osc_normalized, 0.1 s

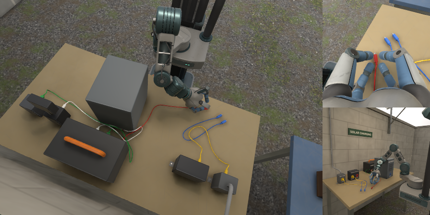R 441 238 64, -21 71 -67, 81 -25 -52, 26, tips 0 -23 157, 23 0 157, 0 22 157, -21 0 158. Base. Camera 937 54 922, -43 -4 -90, -27 96 9

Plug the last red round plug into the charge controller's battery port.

[0.028, -0.040, -0.008, 0.008, -0.006, 0.069, 0.69, 0.000, 0.000, 0.000, 0.000, 0.000, 0.000, 0.000, 0.000, 0.000, 0.000, 0.000, 0.000, 0.000, 0.000, 0.000]
